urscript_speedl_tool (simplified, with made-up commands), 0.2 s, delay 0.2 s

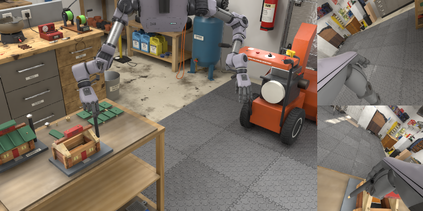R -322 808 1353, 4 100 -6, 46 -7 -89, 7, tips 15 37 123, 22 59 125, 5 59 124, -12 43 55, -28 40 51. L 486 906 1715, 0 100 0, -7 0 100, 96, tips 15 12 123, 26 -105 124, 5 -106 125, -16 -106 122, -40 -102 103. Base. Camera 1755, 0 49 87, 100 1 0

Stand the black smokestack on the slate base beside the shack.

right: speedl(in_tool([0.000, -0.002, 0.016, 0.00, 0.00, 0.00]), a=5)
right: rq_move(255)
right: set_thumb([0.000, 0.000, 0.000])
right: set_index([0.000, 0.000, 0.000])
right: set_middle([0.000, 0.000, 0.000])
right: set_ring([0.000, 0.000, 0.000])
right: set_little([0.000, 0.000, 0.000])
left: speedl(in_tool([0.000, 0.000, 0.000, 0.00, 0.00, 0.00]), a=5)
left: rq_move(0)
left: set_thumb([0.000, 0.000, 0.000])
left: set_index([0.000, 0.000, 0.000])
left: set_middle([0.000, 0.000, 0.000])
left: set_ring([0.000, 0.000, 0.000])
left: set_little([0.000, 0.000, 0.000])
set_base([0.000, 0.000, 0.00])
